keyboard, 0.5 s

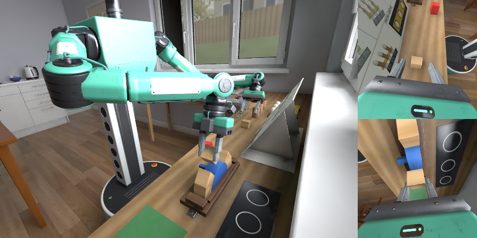R 67 298 440, -18 95 -25, 79 -1 -62, 39. L 370 340 910, -43 73 -53, -77 0 64, 64. Base. Camera 430, -3 37 93, 100 8 0

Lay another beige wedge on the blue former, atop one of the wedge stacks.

R> d1 f2 s3 k1 j1 x39 L> d5 f4 w6 i1
